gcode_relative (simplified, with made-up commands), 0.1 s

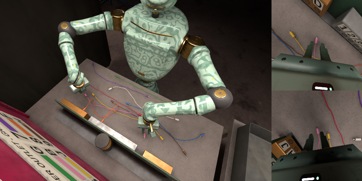R 474 -294 84, -7 -24 -97, -95 30 -1, 24. L 497 227 84, 24 11 -97, 41 -91 0, 24. Base. Camera 692 236 842, -47 -23 -85, -50 86 4

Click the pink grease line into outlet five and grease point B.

T1 G91 G1 X-0.3 Y0.0 Z-3.3
T2 G91 G1 X0.3 Y0.1 Z-3.3
